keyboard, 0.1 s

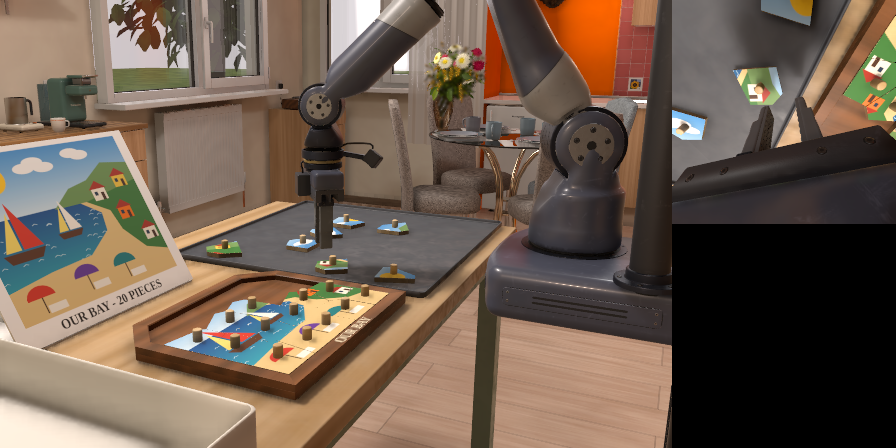R -21 307 1120, 1 100 -1, 22 -1 -98, 30. Base. Camera 376, 0 24 97, 100 0 0

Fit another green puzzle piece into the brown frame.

> d5 f5 w10 q1
